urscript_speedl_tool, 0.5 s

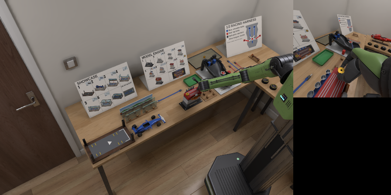R 396 1301 1171, -26 92 29, 75 0 66, 8, tips 15 32 123, 16 65 125, 6 44 64, -10 42 57. Base. Camera 1447, 0 77 64, 100 0 0

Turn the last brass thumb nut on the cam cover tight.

speedl(in_tool([0.002, 0.005, 0.003, 0.50, -0.04, -1.24]), a=5)
rq_move(218)
set_thumb([-0.004, -0.023, 0.004])
set_index([-0.002, 0.026, 0.006])
set_middle([0.000, 0.000, 0.003])
set_ring([0.000, -0.001, 0.004])
set_base([0.000, 0.000, 0.000])
